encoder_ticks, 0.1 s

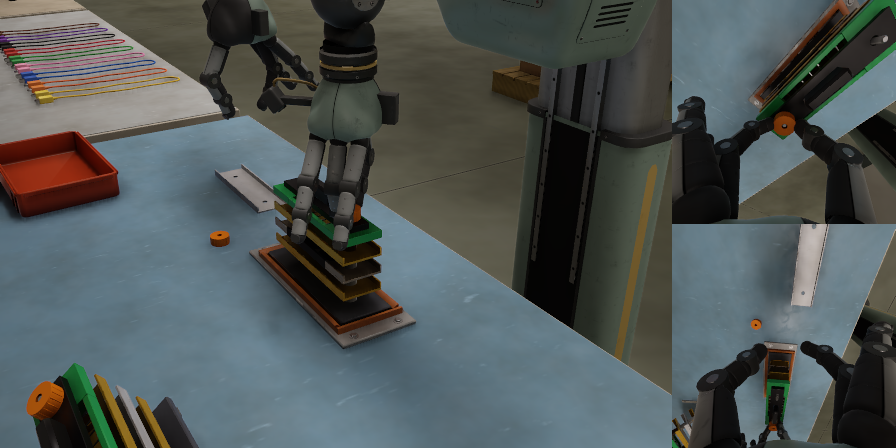R joints 121 37 -114 127 -71 17 -12, 426 -154 183, 1 1 -100, -99 -17 -1, 38, tips 0 -29 145, 23 96 135, 0 27 146, -23 103 129. L joints 123 27 -125 125 -59 14 -138, 428 129 139, 0 0 -100, -77 -63 0, 20, tips 0 20 145, 23 -90 139, 0 -17 146, -23 -90 139. Torso joints 728. Base. Camera 813 776 488, -44 -78 -45, -87 50 -1
3430,2464,751,3488,1240,2241,1912,38,0,-29,145,23,96,135,0,27,146,-23,103,129,3448,2357,625,3468,1378,2202,473,20,0,20,145,23,-90,139,0,-17,146,-23,-90,139,728,0,0,2048

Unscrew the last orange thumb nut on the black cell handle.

3430,2464,751,3488,1240,2241,1912,39,0,-29,145,23,100,131,0,28,146,-23,102,130,3431,2367,650,3468,1354,2195,802,5,0,5,139,23,-85,142,0,7,136,-23,-85,141,728,0,0,2048
